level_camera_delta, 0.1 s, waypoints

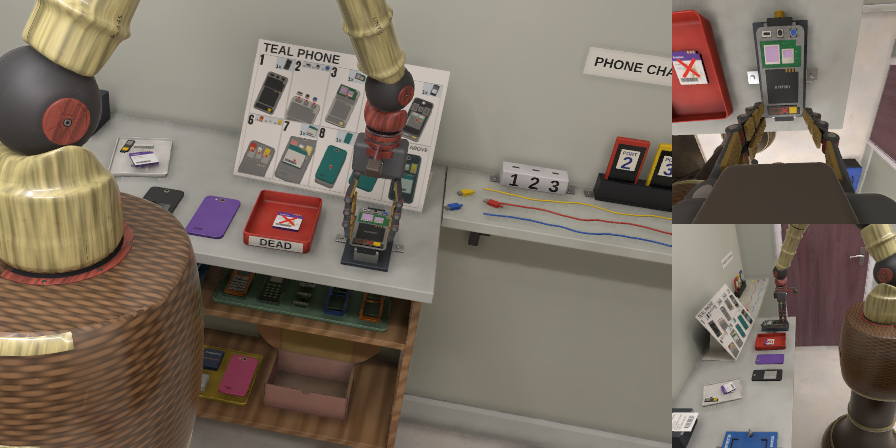R 134 756 1195, 0 100 0, 99 0 -16, 63. Base. Camera 831, 5 53 84, 100 -9 0

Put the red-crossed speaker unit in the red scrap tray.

R500506500500501500500 B501500500
